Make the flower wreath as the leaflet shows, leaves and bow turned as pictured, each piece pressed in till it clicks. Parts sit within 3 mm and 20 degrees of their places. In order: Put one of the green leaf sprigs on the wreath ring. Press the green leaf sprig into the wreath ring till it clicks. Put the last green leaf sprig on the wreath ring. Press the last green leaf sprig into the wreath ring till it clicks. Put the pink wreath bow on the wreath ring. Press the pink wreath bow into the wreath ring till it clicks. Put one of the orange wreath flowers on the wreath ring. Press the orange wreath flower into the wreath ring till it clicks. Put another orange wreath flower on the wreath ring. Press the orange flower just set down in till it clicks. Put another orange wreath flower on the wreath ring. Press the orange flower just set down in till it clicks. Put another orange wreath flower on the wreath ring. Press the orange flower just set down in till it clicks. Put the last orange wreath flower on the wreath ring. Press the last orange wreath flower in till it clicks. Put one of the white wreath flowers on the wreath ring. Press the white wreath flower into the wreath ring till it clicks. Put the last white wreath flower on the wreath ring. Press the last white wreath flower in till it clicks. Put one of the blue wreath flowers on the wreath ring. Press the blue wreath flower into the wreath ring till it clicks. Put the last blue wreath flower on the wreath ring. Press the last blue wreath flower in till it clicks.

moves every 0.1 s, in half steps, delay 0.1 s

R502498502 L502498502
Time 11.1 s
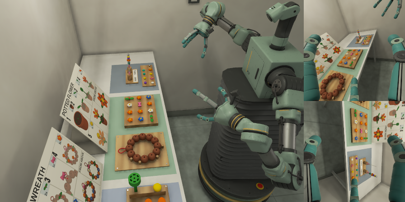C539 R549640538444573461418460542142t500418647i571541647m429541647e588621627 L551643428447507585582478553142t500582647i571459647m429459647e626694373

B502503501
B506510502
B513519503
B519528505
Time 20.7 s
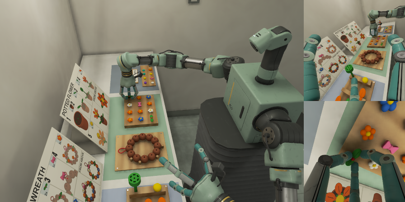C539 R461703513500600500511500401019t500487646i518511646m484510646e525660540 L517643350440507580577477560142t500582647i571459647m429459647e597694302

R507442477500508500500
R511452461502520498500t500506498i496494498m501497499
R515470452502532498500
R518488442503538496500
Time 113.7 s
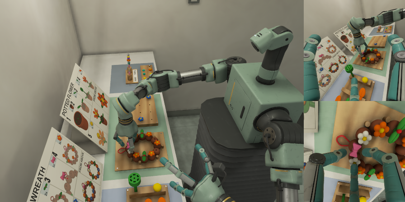C539 R469701418500600499599500490037t500473646i524513647m478512645e506654477 L518643350440507580577477560142t500582647i571459647m429459647e597694303

R499506508m496503504
R501492508
R502476516504506501500m495503505
R507466525502512500500m496502503
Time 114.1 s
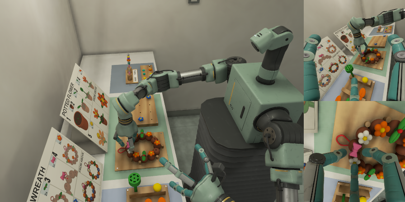C539 R469700418500600499599500490037t500473646i524513647m478513646e505654478 L517643350440507580577477560142t500582647i571459647m429459647e597694303

R512468542500524500500m499500501
R516482561500534500500m501499499
R517494571500540500500m502499498
R516498573500540500500e503500569
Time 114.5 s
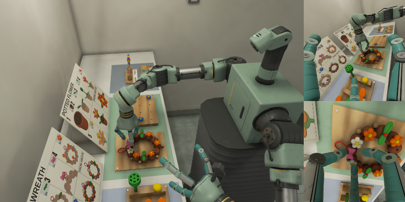C539 R470696425500600500597500476040t500473646i524513647m475515648e505650486 L517643350440507580577477560142t500582647i571459647m429459647e597694303

R517498571500540498500
R517498571500540498500
R517496571500540500500
R517498571500540500500
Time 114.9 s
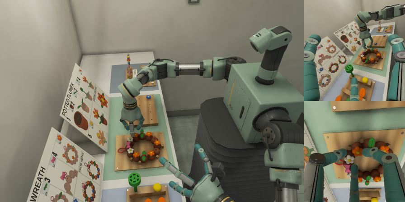C539 R473696438500600500587500451038t500473646i524513647m476514647e506649500 L517643350440507580577477560142t500582647i571459647m429459647e597694303

R517500571500540498500
R516500573500540498500
R517498571500540500500
R517498571500540500500
